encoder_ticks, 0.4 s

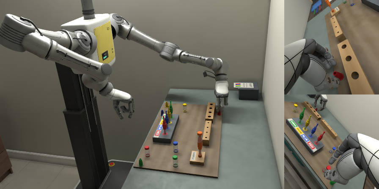R joints 30 116 -60 142 -134 23 -126, 342 -365 202, 0 0 -100, 94 35 0, 9, tips 16 33 134, 16 68 136, 7 47 80, -11 43 71. L joints 56 17 -43 57 76 -65 -50, 736 29 55, 0 -1 -100, -16 99 -1, 31, tips 15 -28 135, 26 -76 135, 7 -75 135, -11 -44 71. Torso joints 852. Camera 770 -1354 793, -29 86 -42, 95 28 -10
2387,3367,1365,3664,523,2307,613,9,16,33,134,16,68,136,7,47,80,-11,43,71,2681,2244,1564,2694,2916,1306,1483,31,15,-28,135,26,-76,135,7,-75,135,-11,-44,71,852

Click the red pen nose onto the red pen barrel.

2387,3367,1365,3665,523,2307,614,9,16,33,134,16,69,136,7,47,79,-11,43,70,2679,2220,1563,2634,2921,1329,1437,17,16,-35,134,26,-68,135,7,-67,135,-11,-43,71,852
